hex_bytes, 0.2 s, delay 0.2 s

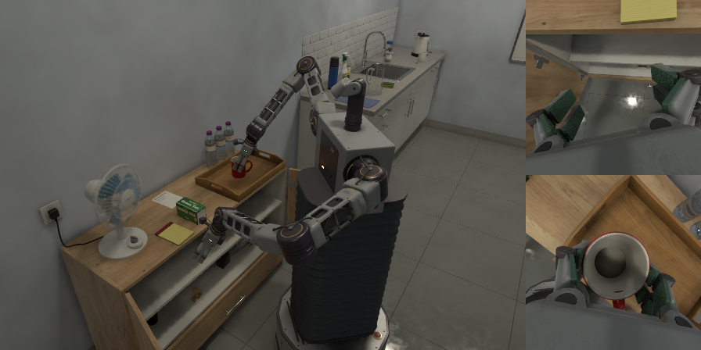R -123 990 1762, -40 91 8, 19 -1 98, 77. L -251 1089 1206, -48 87 14, 27 -1 96, 112. Camera 1940, 0 51 86, 100 0 0

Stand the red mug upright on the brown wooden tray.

791A4E80975A7F297565F8007FF800800800800000
